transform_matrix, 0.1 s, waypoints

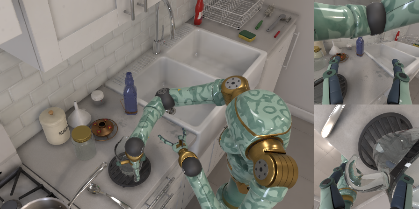R 414 -82 99, 3 -12 -99, 20 -97 12, 68, tips 0 -39 96, 0 39 96. L 261 -142 224, 21 -98 -7, -98 -21 0, 83, tips 0 50 96, 0 -49 97. Camera 439 616 1128, -11 -71 -70, -99 15 1
right matrix: 0.980 0.197 0.027 0.414 0.199 -0.972 -0.122 -0.082 0.003 0.125 -0.992 0.099; gripper: 0.068; thumb: 0.000 -0.039 0.096; index: 0.000 0.039 0.096
left matrix: 0.016 -0.978 0.207 0.261 -0.065 -0.208 -0.976 -0.142 0.998 0.002 -0.067 0.224; gripper: 0.083; thumb: 0.000 0.050 0.096; index: 0.000 -0.049 0.097

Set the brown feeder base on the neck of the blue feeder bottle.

right matrix: 0.980 0.197 0.027 0.414 0.199 -0.972 -0.124 -0.082 0.002 0.126 -0.992 0.100; thumb: 0.000 -0.040 0.096
left matrix: 0.016 -0.978 0.207 0.261 -0.066 -0.208 -0.976 -0.143 0.998 0.002 -0.068 0.224
